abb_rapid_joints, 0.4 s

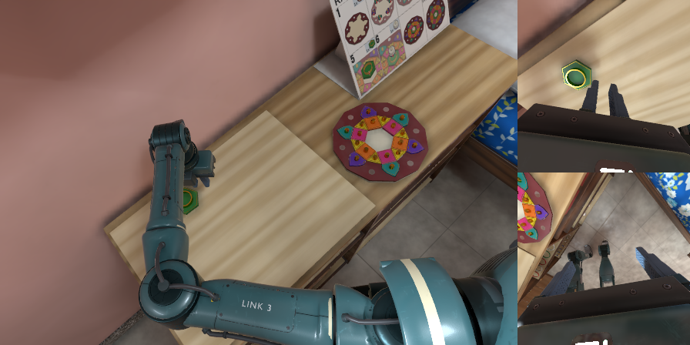R joints 106 52 -89 120 -75 97 -111, 371 -189 1053, 0 0 -100, 0 -100 0, 110. L joints 82 82 -89 78 91 -83 -8, 411 568 910, 0 -1 -100, -8 -100 1, 20. Torso joints 389. Base. Camera 45 357 1668, 44 8 -89, -5 -99 -11
T_ROB_R: MoveAbsJ [105.6,52.1,-88.5,120.5,-74.7,96.8,-110.5], vmax, fine, tool0;
T_ROB_R: g_MoveTo 110.0;
T_ROB_L: MoveAbsJ [81.8,81.7,-88.8,78.3,91.1,-82.7,-8.0], vmax, fine, tool0;
T_ROB_L: g_MoveTo 19.8;
Set_torso [388.5];
Set_base [0.0,0.0,0.0];

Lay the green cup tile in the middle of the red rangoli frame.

T_ROB_L: MoveAbsJ [78.7,81.7,-88.4,66.9,92.8,-79.9,-20.1], vmax, fine, tool0;
Set_base [0.0,-0.2,0.0];
